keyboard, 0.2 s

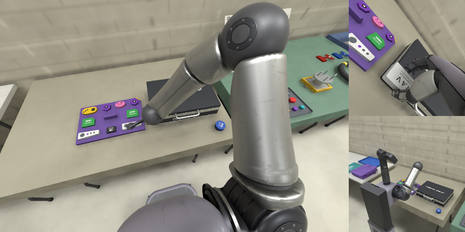R -98 514 320, 0 100 1, -20 -1 98, 35, tips 13 15 104, 20 62 105, 5 62 105, -8 36 47. Base. Head -14 57. Camera 662, 0 84 54, 100 0 0

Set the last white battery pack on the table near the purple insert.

> s1 x15 B -33 -1 0.0
